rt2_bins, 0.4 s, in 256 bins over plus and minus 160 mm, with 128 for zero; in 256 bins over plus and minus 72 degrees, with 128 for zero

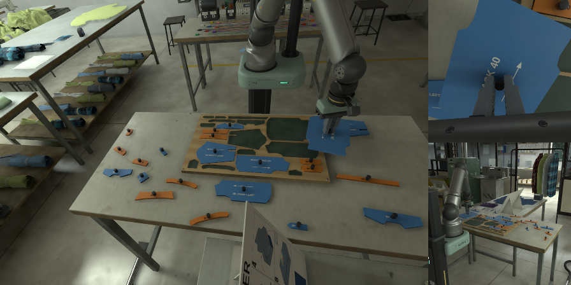R 496 249 72, 0 1 -100, 25 -97 0, 11. Base. Camera 1103 19 616, -68 -21 -71, -18 98 -12

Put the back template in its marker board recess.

0 110 94 128 128 128 193 255 128 128 128
